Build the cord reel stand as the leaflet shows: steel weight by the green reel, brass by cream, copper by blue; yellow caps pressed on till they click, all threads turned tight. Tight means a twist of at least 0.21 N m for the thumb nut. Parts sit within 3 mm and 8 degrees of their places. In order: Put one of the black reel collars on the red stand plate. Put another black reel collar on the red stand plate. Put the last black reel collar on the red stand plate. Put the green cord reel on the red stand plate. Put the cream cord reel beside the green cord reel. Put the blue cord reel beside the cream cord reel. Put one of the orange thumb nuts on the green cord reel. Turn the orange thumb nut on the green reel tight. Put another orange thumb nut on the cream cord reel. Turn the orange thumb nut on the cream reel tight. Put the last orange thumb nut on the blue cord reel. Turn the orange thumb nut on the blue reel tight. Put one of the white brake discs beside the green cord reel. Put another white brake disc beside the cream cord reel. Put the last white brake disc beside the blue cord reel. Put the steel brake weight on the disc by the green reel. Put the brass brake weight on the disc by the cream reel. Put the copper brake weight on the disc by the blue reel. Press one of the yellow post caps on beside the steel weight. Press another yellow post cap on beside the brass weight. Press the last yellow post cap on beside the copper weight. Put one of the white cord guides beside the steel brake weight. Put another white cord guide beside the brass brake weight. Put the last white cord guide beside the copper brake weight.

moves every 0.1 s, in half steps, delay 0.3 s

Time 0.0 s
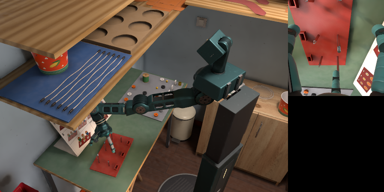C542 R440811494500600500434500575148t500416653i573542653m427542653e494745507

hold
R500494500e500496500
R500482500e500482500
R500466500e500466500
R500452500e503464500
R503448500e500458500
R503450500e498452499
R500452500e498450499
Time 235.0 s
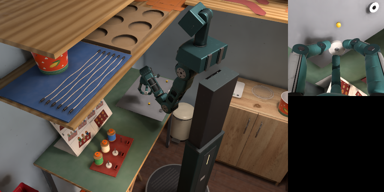C542 R501805600500600501490501401030t500479652i521512652m480512652e540784545

R452506399497480500500
R452508399497478500500
R452508399497478500500
R453506397497478500500
R452506399499478502500
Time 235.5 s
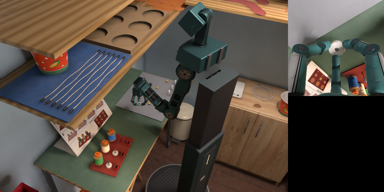C542 R489806573500600501509501400030t500479652i521512652m480512652e542785535

R450506398499478502500m509493496
R452506396498478499500m509493496
R452508396498478499500m509493496
R452510399497480500500m509493496
R454510403497480500500m509493496
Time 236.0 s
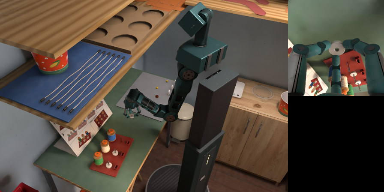C542 R478808549500600501527501404030t500479652i521512652m480512652e539785529

R461510418499482502500m509493496
R469512433499486502500m509493496
R480512456497490500500m509493496
R488512476m509493496
R494508491499498502500m509493496
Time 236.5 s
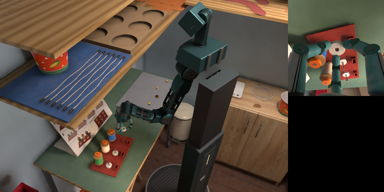C542 R465811520500600501547501412030t500479652i521512652m480512652e530782521

R500502497m509493496
Rm509493496
Rm509493496
R500502500m509493496
R499514502m509493496
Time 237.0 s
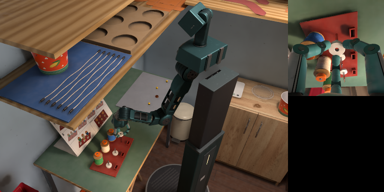C542 R462813513500600500551500414030t500479652i521512652m480512652e528781519

R500526503m509493496
R502532501m509493496
R500532500m509493496
R500526500m509493496
R500516500m509493496
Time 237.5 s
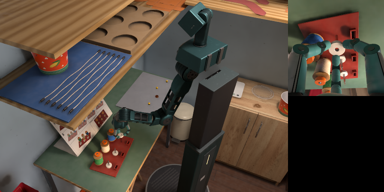C542 R462817514500600500551500414030t500479652i521512652m480512652e529782520

R500508500m509493496
Rm509493496
Rm509493496
Rm509493496
R500502500m509493496
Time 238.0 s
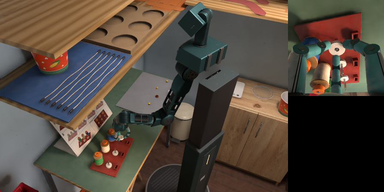C542 R462822513500600500551500414030t500479652i521512652m480512652e531782520

R500516500m509493496
R500532500i492496497m509493496
R500540500i492496497m509493496
R500538500i492496497m509493496
R500530500i492496497m509493496
R500520500i492496497m509493496
R500510500i492496497m509493496
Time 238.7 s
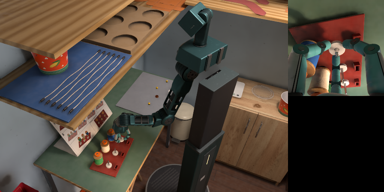C542 R462827513500600500551500414030t500479652i521512652m480512652e532783521

Ri492496497m509493496
Ri492496497m508493496
Ri492496497m508493496
Rt500505498i494497498m506495497
Rt500502499i498499499m502498499
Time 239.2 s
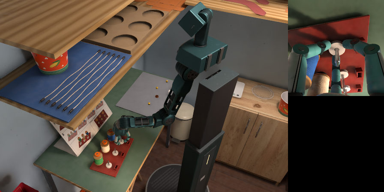C542 R462832513499600500551500414030t500479652i521512652m480512652e533783521

R502500501t500499500i501500500m499500500
Rt500499500i501501500m499501500
R500500500t500498500i502501500m499501500
Rt500498500i502501500m498501500
Rt500496500i503502500m497502500
Rt500497500i503502500
R500496500i504502500
R502474501t500494500i508505501m496502500
R503446502i509505501
R507422510500502500500i503502501
R514410522500506500500t500498500i499499500
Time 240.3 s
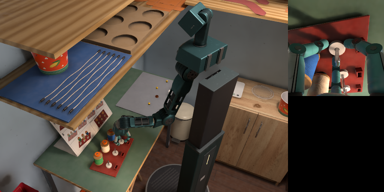C542 R462832513500600500551500414038t500474652i524514651m475514652e533783521

R524416542500510500500
R534432562501514498500i498499500
R547458578500518497500
R553482587501522498500
R556500590501526498500
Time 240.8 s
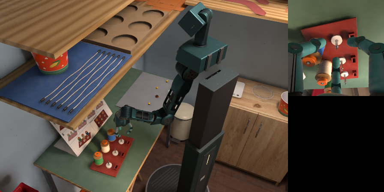C542 R465812518499600500547500412049t500468652i529517652m472516652e531783522

R558510587501528498500
R561516583501530498500
R562520582501532498500
R566520580502532501500
R568518576503534500500
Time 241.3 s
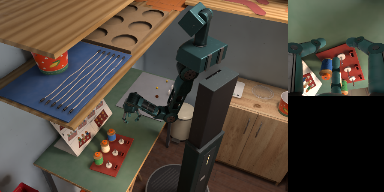C542 R477807538499600499530500405049t500467652i529516652m472516652e540785528

R571518573503536500500
R570518567501536498500
R570518560501534498500
R569518555503534500500
R570518553503536500500
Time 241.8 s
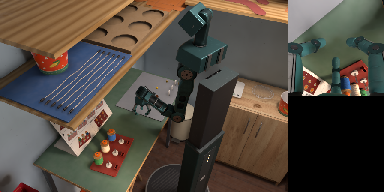C542 R497812561499600500497500400049t500467652i529516652m472516652e553787530

R570520550501536498500
R570524546501534498500
R567528544501534498500
R558530537501530498500
R545530527501522498500
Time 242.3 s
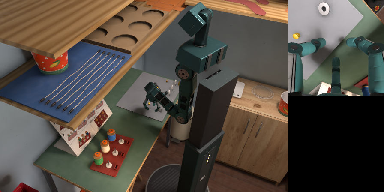C542 R516817576499600499465499406049t500467652i529516652m472516652e560787527

R527526517501514498500
R513520509
R505512504503502500500
hold
hold
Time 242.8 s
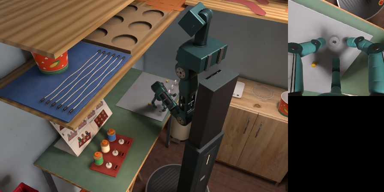C542 R530825585499600499444499417049t500467652i529516652m472516652e562786523

hold
R498514499t500504500i496498500m504498500
R497526500
R497528500t500504500i496498500
R500522500t500504500i496498500m504498500
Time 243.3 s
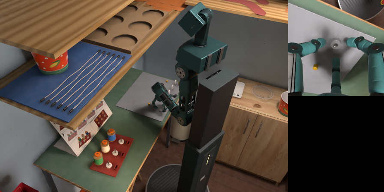C542 R530826585500600500444500417049t500467652i529516652m472516652e562786522

R500512500t500504500i496498500m504498500
R500504500t500504500i496498500m504498500
Rt500504500i496498500m504498500
Rt500504500i496498500m504498500
Rt500504500i496498500m504498500
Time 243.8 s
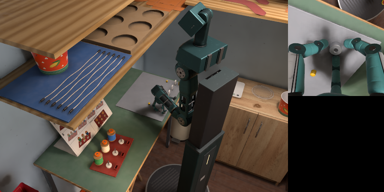C542 R530832585500600500444500417036t500474652i523513652m477513652e563786522

Rt500504500i496498500m504498500
Rt500504500i496497500m504498500
Rt500499500i495497500m504498500
Rt500502499i496498498m503498499
Rt500508496i490495494m509495495
